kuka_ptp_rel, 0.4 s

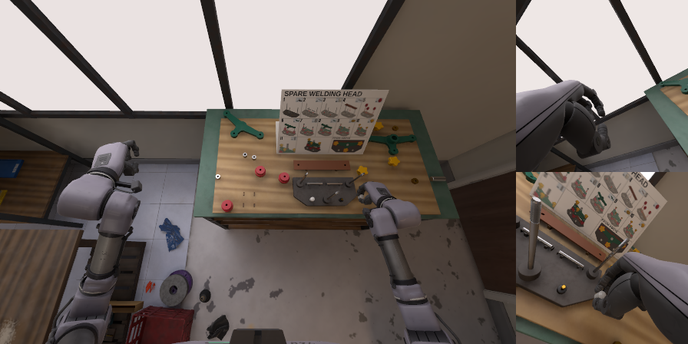R joints -16 31 106 20 -52 16, 411 -426 77, 0 -1 -100, 100 -8 0, 9, tips 15 33 124, 21 56 125, 5 60 125, -12 43 56, -28 40 51. L joints -7 33 134 6 -72 34, 470 380 311, 33 7 -94, -92 -19 -34, 4, tips 15 -32 108, 22 -60 109, 5 -44 74, -11 -40 66, -27 -38 59. Torso joints 606. Base. Head 0 69. Camera 216 0 854, 36 0 -93, 0 -100 0

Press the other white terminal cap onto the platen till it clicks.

R: PTP_REL {A1 0.85, A2 -10.08, A3 1.65, A4 -5.51, A5 -2.79, A6 -7.26}
R: GRIP(0.0)
R: SET_index({index_x 0.0, index_y 0.9, index_z 1.0})
L: PTP_REL {A1 0.07, A2 -0.30, A3 0.01, A4 -0.09, A5 -0.09, A6 -0.22}
L: GRIP(3.9)
